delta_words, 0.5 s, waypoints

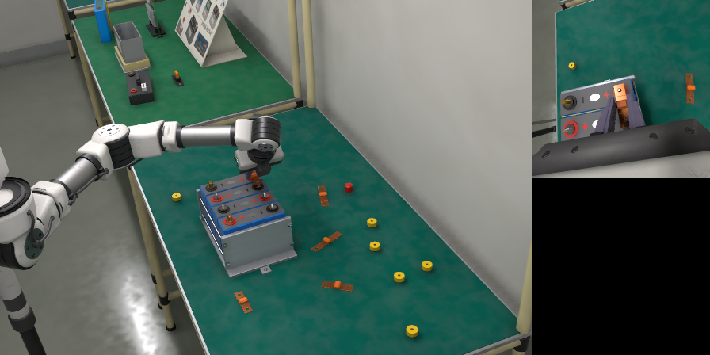R -118 1003 1486, -22 82 53, 93 2 36, 20. Base. Camera 1160, -5 57 82, 100 8 0

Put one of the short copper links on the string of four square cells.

R left 1 down 12 close 19
